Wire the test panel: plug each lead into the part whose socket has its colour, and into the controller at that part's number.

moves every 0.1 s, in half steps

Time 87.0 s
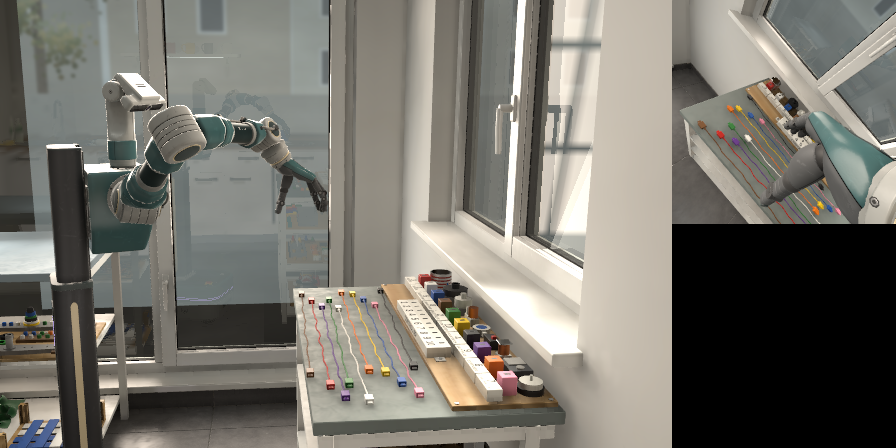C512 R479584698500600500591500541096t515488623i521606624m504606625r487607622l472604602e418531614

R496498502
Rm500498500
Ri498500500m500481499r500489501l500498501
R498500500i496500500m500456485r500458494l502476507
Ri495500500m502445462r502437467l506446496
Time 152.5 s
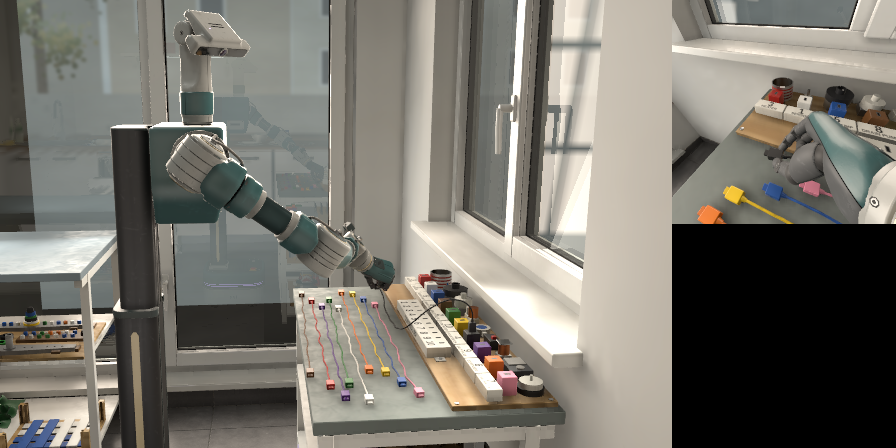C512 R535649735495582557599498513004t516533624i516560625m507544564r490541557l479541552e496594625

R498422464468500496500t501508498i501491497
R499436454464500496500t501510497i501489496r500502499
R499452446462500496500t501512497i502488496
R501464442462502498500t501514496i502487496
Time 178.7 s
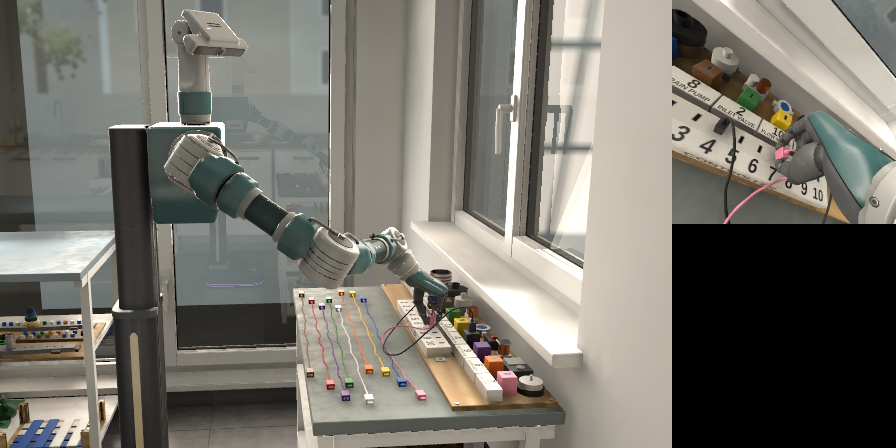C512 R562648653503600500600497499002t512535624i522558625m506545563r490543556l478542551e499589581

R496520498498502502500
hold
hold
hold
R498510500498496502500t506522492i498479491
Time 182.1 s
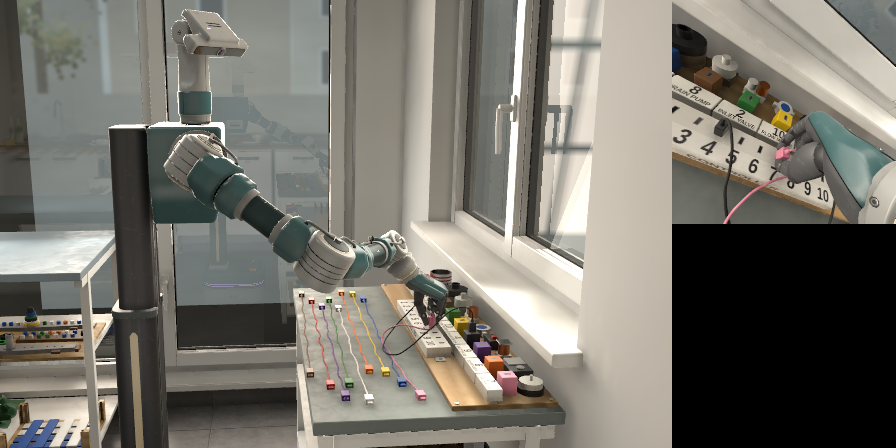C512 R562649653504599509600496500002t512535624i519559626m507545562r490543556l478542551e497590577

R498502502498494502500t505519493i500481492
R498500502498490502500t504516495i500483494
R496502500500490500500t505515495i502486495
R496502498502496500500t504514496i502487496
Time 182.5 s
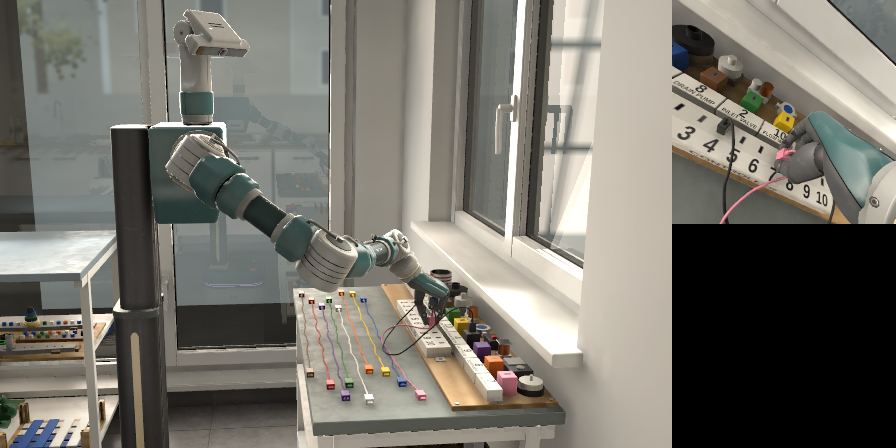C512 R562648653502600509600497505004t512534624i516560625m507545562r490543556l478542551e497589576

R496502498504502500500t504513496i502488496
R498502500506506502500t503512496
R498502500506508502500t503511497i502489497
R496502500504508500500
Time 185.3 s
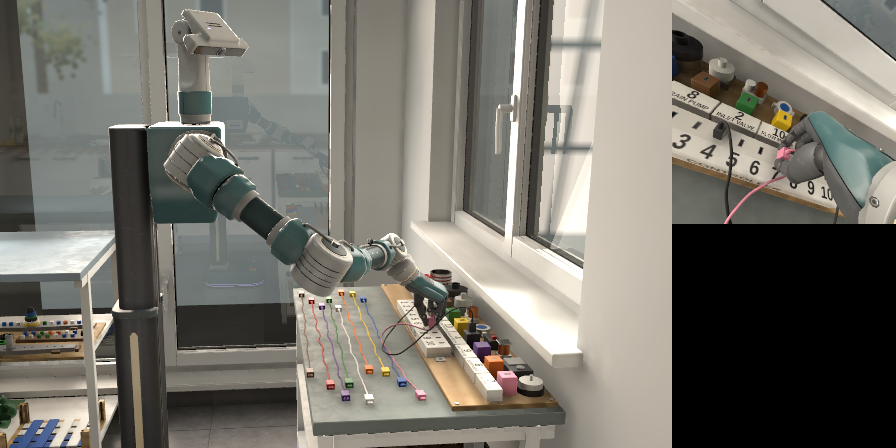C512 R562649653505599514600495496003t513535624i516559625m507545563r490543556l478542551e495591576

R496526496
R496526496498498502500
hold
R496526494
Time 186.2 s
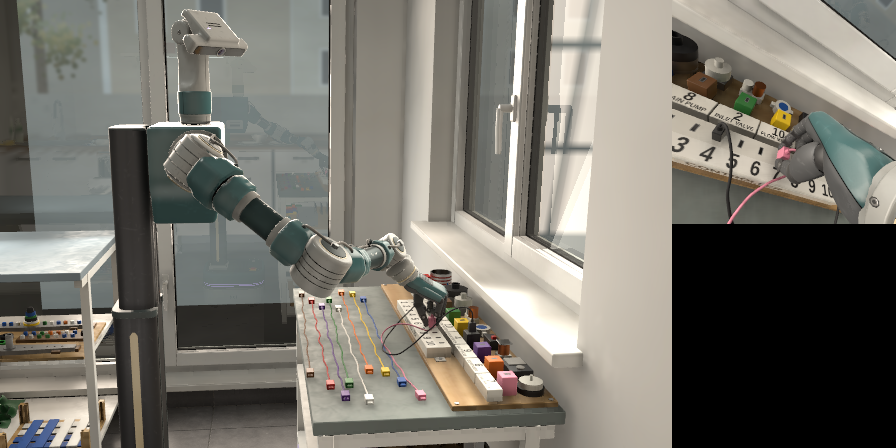C512 R562649653506599514600495492002t512535624i516560625m507546563r490543556l478542551e495592577

R496528494498498502500t508538480e500500496
R498530494498494502500
R498532494498494504500
R498528494498498504500
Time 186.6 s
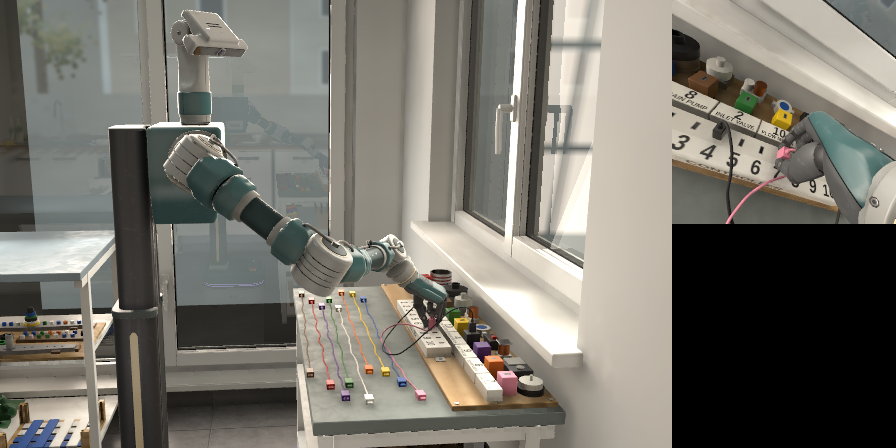C512 R562650653505599515600496495002t512536624i517560626m507546563r490543556l478542551e496591576

R496530494496504502500
hold
hold
R498516498t507535482i506463480
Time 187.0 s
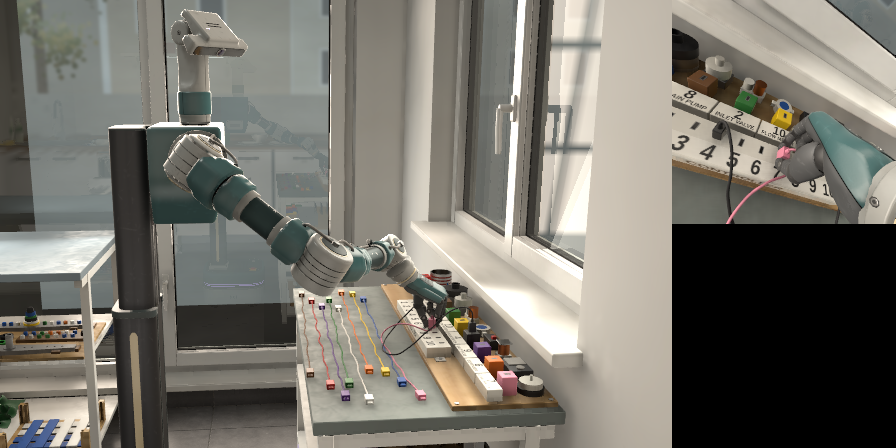C512 R562650653505599514600496494002t512536624i517560626m507546563r490543556l478542551e496591576

R498504502t507532485i506467483
R498502502t505523491i503475489m500500502r500499502l501499501
Rt504507498i501491497m500498507r500496504l501497503
R496502500t503495500i498503499m500499508r500498508l501498507
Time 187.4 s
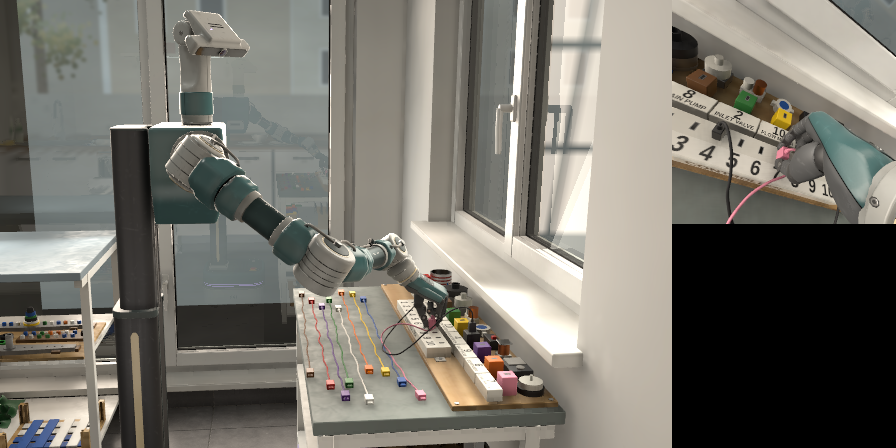C512 R562650653504599513600497493003t513535624i518560626m507545565r490541558l479540552e496591577

R496502502t502494501i497505500m499500507r500499507
Rt503494501i498505500m499500508l500500504
Rt502494501i498503500r500500502l500500502
Ri499500500m500500505
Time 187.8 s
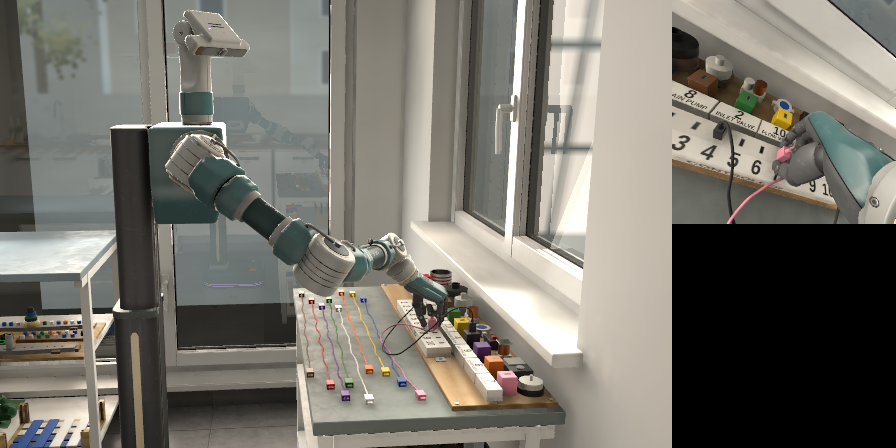C512 R562650653504599513600497493010t515530624i515566626m506543574r490540565l479539559e496591577

R500500500t501496500i500499500m500501504r500500501
R500492500492492498500
R502482500484484499500
R502474500482482499500t499502500
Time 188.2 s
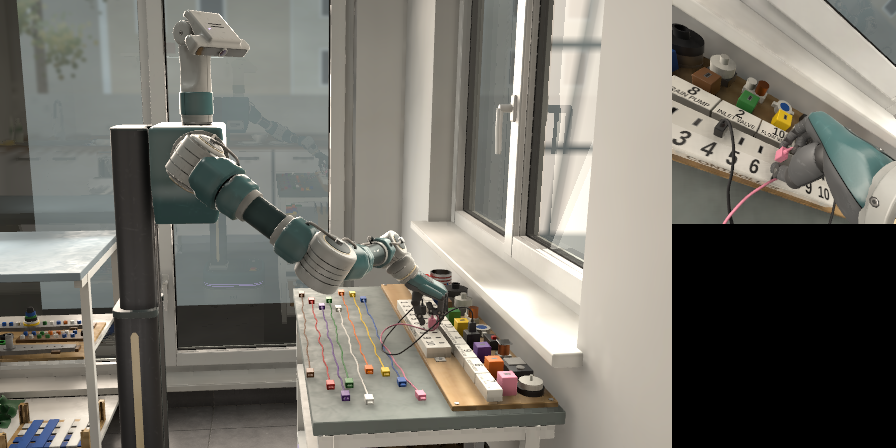C512 R562649653504599510600496497013t516526624i515565626m506543576r490540566l479539559e497589577

R500474502482482499500t499503500i500496500m500500499
R498478502t499505500i500494500m500500497
R496486502496496500500t500505500i501494500
Rt500505500
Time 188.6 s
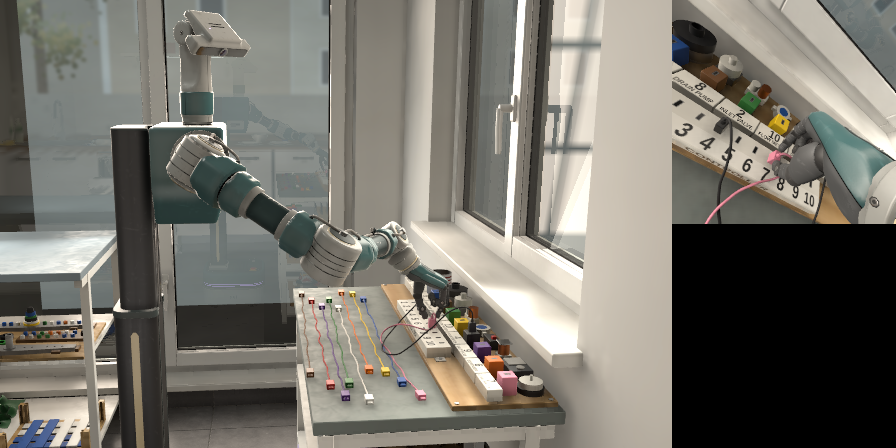C512 R563644653504600500600496508006t515531624i516560626m506544575r490540566l479539559e499586577

Rt500505500
Rt500502499i500497499
R498502502t501506498i501492498m500500498r500500499l500500499
R498506502t500501500i499500500m500499500r499500500l500500501
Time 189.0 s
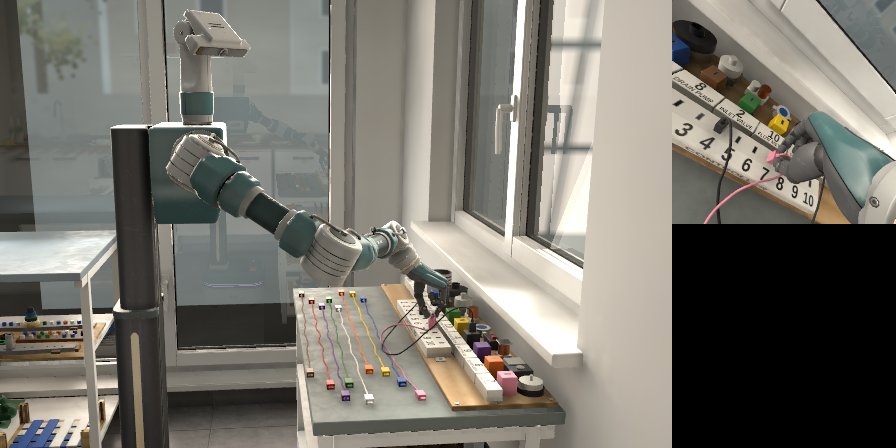C512 R563644653504600500600496508001t515535624i516557625m506544575r490540566l479539559e499586577

R498506502r500500501
R498508500t500501500i500498500r500500501l501500500
R496512500t500506498i501492498m500500497r500500497l501500498
R496514500t501508498i502490497
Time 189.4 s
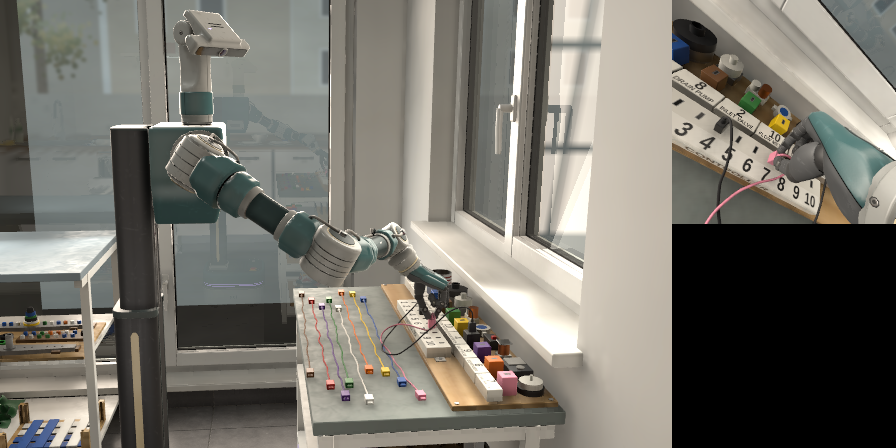C512 R563645653504600500600496508000t515536624i516555625m506543574r490540566l479539560e499586577

R496520498t500506498i501493497m500500497l501500497
R494522498t500503499i501496498m500500497r500500497
R494526496t500501500i501497499m500500497l500500498
Ri500497500m500500497r500501497l500501498
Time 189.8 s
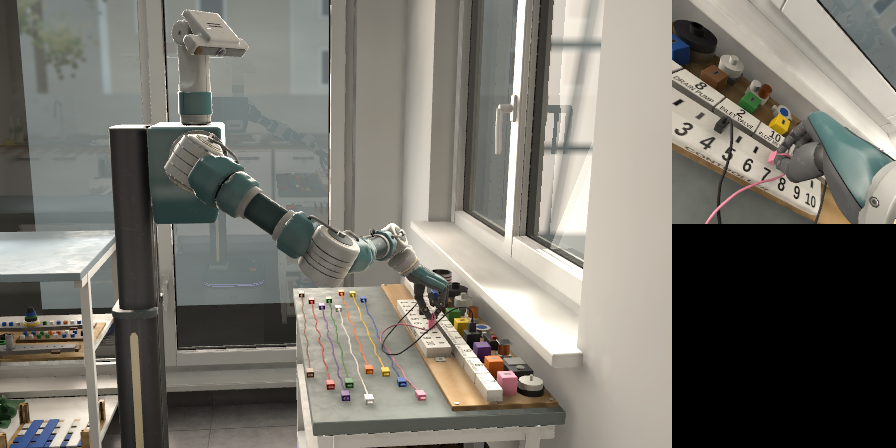C512 R563645653505600501600495508000t516539623i517554625m506543570r490540562l479539556e499587577

Rt500502500i501495499
Rt500501500m500501498l500501499
Rt500501500i501497499
R494524498t499500500i500498499m500500501r500501500
R496512500t500499501i500499500r500500501l500499501
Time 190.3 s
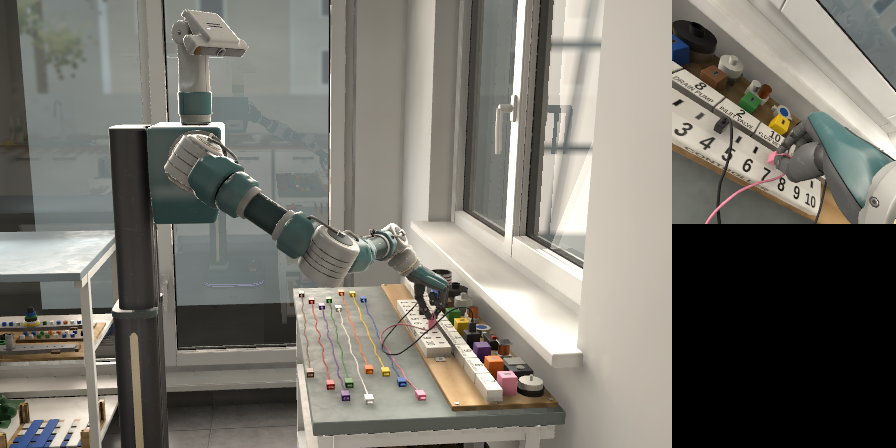C512 R563645653505600501600495508000t516538623i516554625m506544568r490541560l478540554e499587577

R498500502m500500502r500500502
R498498502t500497501i500502500m500500502l500500502
Rt500494500i499507500m500499503r500499503l501500502e502494498
Rt500492500i499510500m500499504r500499504l500500502
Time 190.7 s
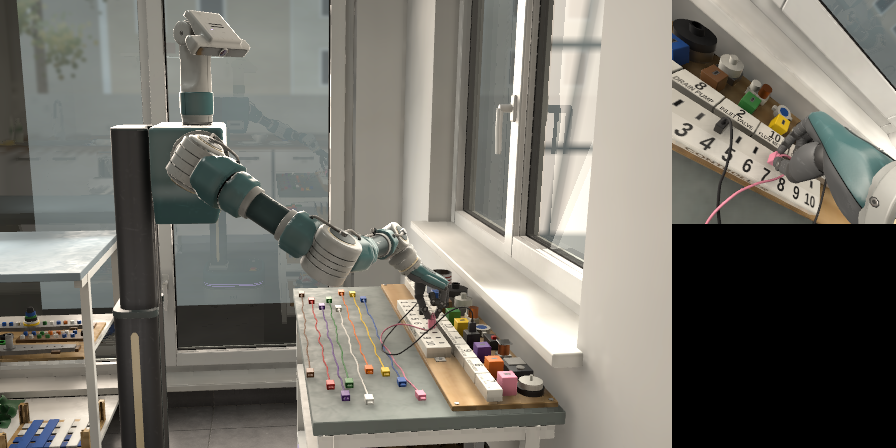C512 R563645653504600500600496508001t515534624i516558625m506543571r490540563l479540557e499586578

Rt500492500i499509500r500499503l500500502
Rm500500502r500500502l500500502
Rt500498500
hold
R498494500l501499501
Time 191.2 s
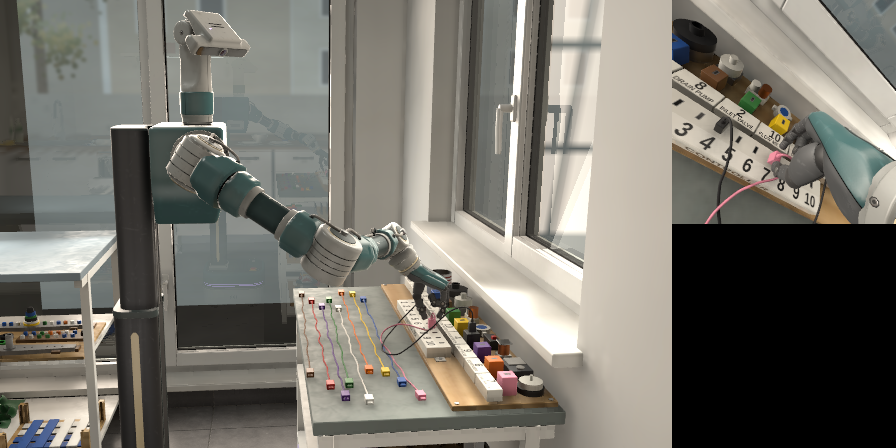C512 R563645653504600500600496508011t515528624i516565625m506543574r490540566l478540559e499586577

R496474494
R493452484
R486444457496500498500t500501500
R480450429492498498500
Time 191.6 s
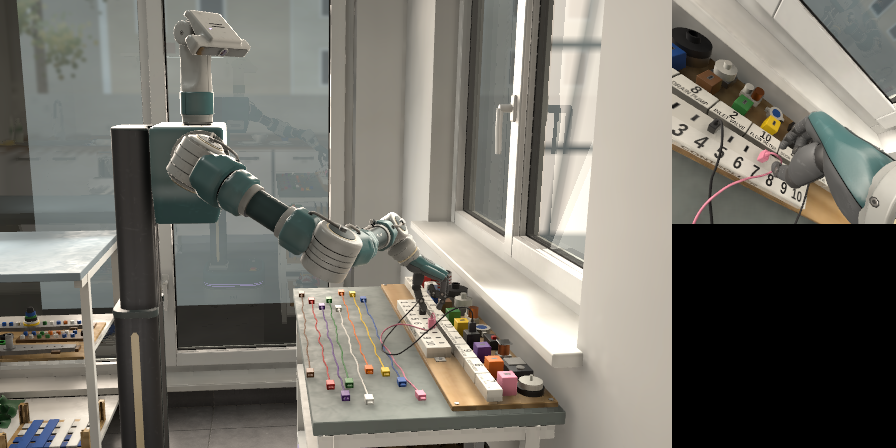C512 R562638650504600500600496508011t515528624i516565625m506543574r490540566l479539560e499583572

R475464409486496499500e478464425
R473478401482496499500e472464425
R472488399478494497500e466468430
R473494401476494497500e460472432
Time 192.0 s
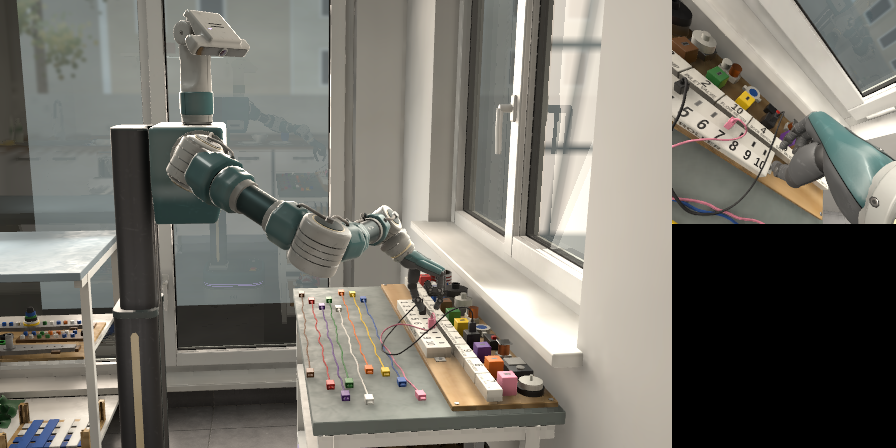C512 R557631627507599487599495512010t515529624i516565625m506543574r490540566l479539560e493576556

R473500401476494497500e459474438
R470504399476494497500
R470508399476494497500
R470514399476496497500
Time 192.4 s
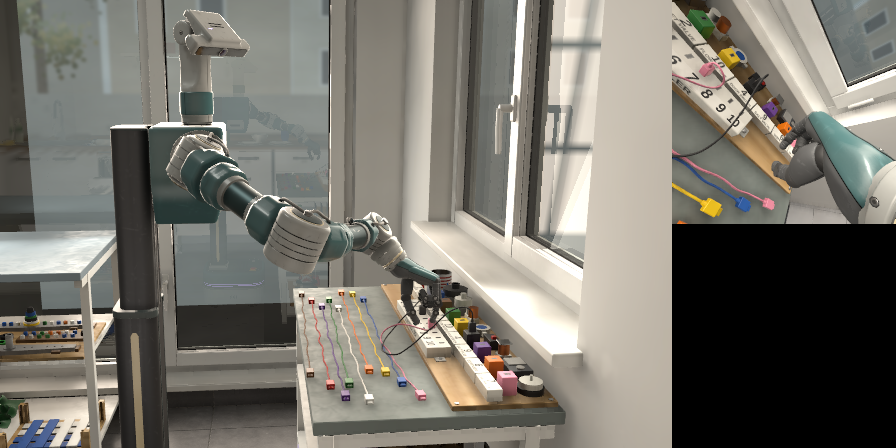C512 R552631607510596472598495517010t515529624i516565625m506543574r490540566l479539560e483570543

R475524403478496497500
R475536409480496497500
R478556425484496499500
R483570445488496499500e477506489
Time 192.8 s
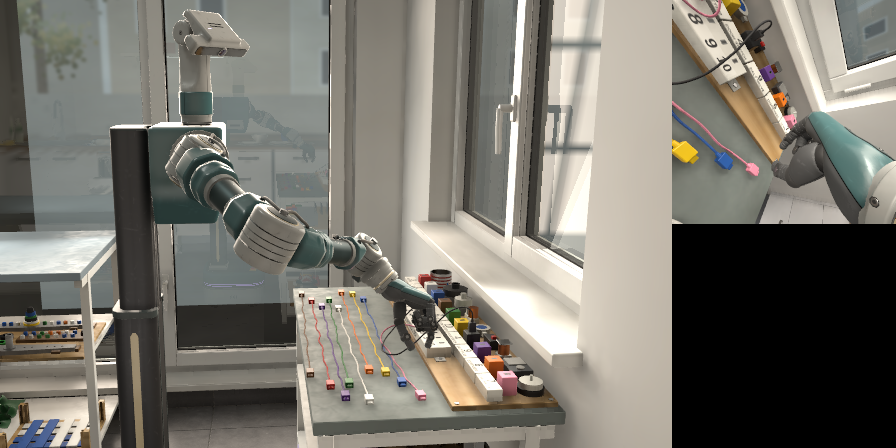C512 R546638584513589457598497521010t515529624i516565625m506543574r490540566l479539560e473569535

R490570470e494512500
R497554490
R498530500
hold
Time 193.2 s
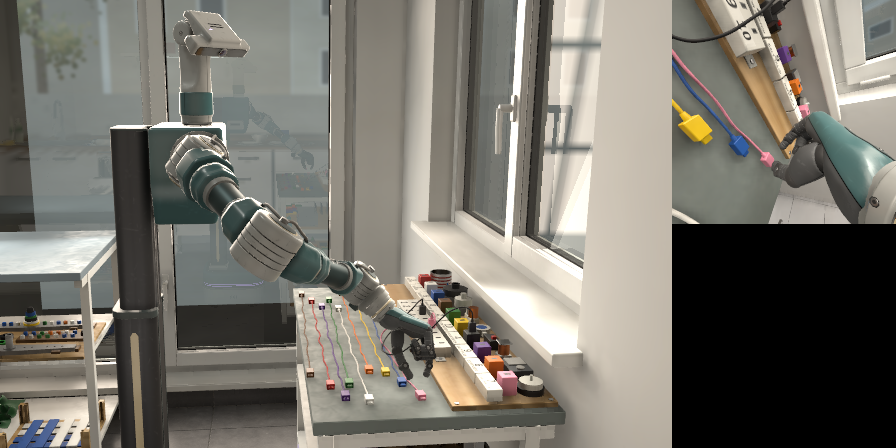C512 R545650579513588454597497523010t515529624i516565625m506543574r490540566l479539560e472571535

hold
R498498502
R498500500496500498500
R500510496484502497500
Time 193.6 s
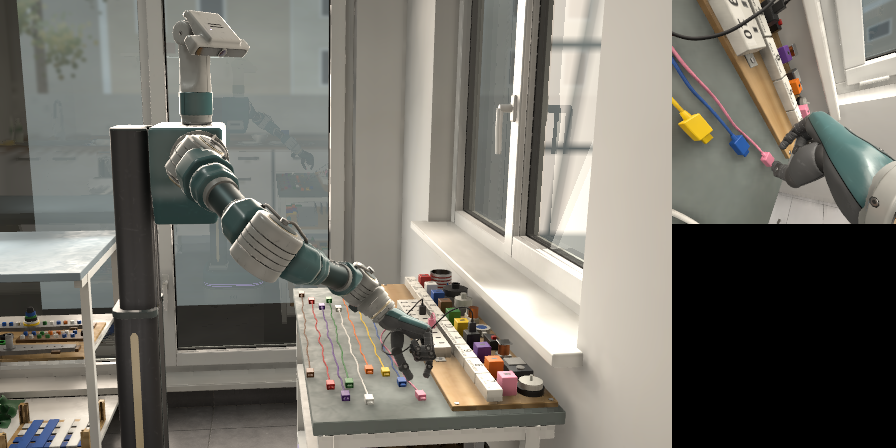C512 R545650579514588454597497523010t515529624i516565625m506543574r490540566l479539560e472571535

R502520494472502494500
R502528496465502492500
R498530502465500492500
R498530504474500493500
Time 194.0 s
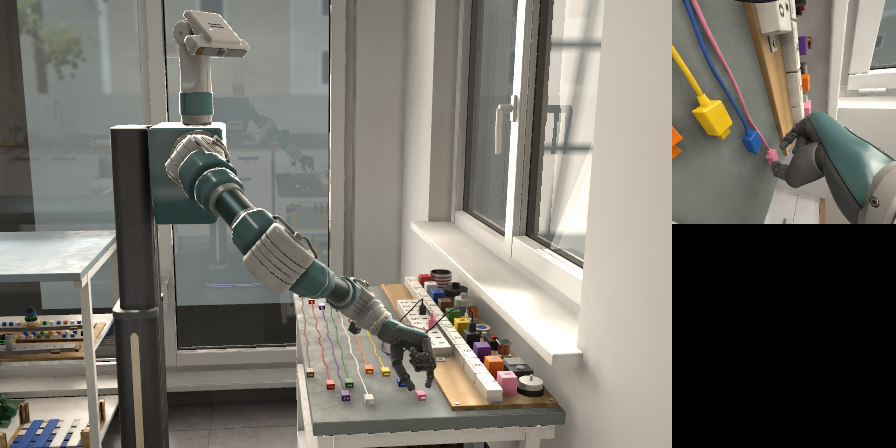C512 R545655578517574435597497522010t515529624i516565625m506543574r490540566l479539560e477579542

R496528502484500495500
R496518500492500496500
hold
hold
Rt501501500i500499500
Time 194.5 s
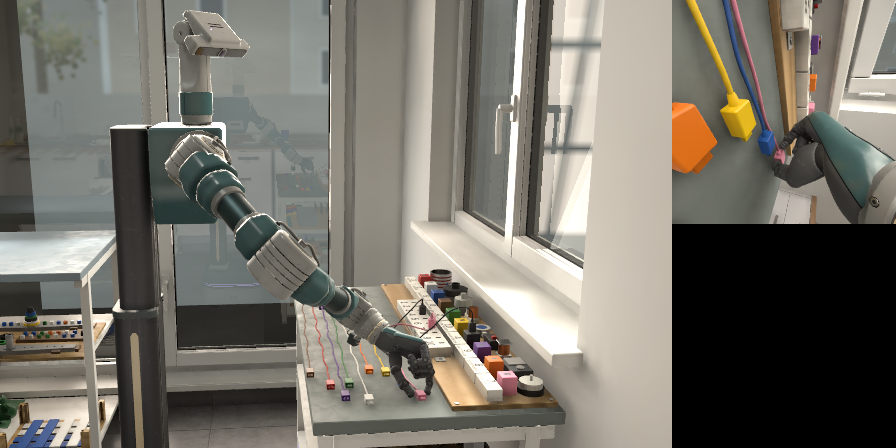C512 R545659577519568430597497523010t514529624i516565625m506543574r490540566l479539560e478582545

Rt501503500i500497500
Ri500497500
Rt501503500i500496500
Rt501503500i500496500
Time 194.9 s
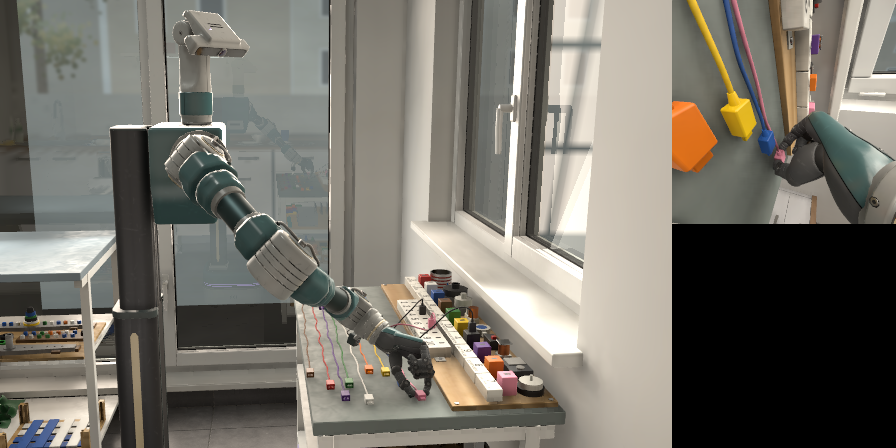C512 R545659577519569430597497523006t514531624i516562625m506543574r490540566l479539560e478582545

Rt501503500i500496500
Rt501502500i500498500
Rt502506498i501494498m500500499r500501498l500501498
Rt502511497i502489496m500500497r500500497l500500497
Rt502510497i502491497
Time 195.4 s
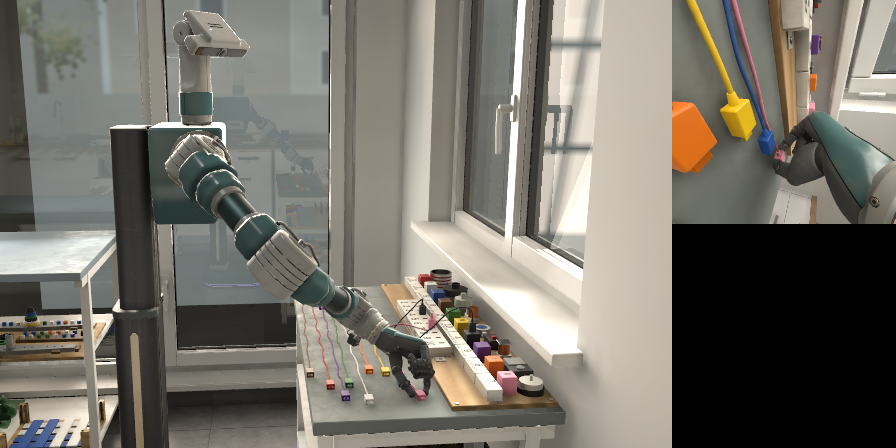C512 R545659577519569430597497523005t514532624i516560625m506543573r490540565l479539559e478582545

Rt502506498i501496498m500500497r500500497l501500497
Rt501505499m500500497r500500497
Rt501506498i500495498m500500497r500500497l501501498
Rt501504499i500496499m500500497r500501497l500501498
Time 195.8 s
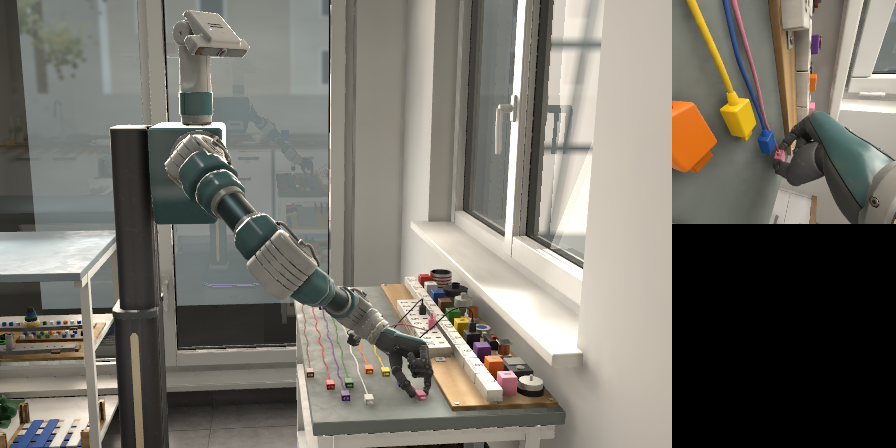C512 R545659577519569430597497523005t514532624i516560625m506543569r491540561l479540555e478582545

Rm500500497
R498494502t502506499i501494499m500501498
R498474502t502507498i501492498m500501498r499501499l500501499
R500452500502500500500t501508498m500501498r499501498l500501498
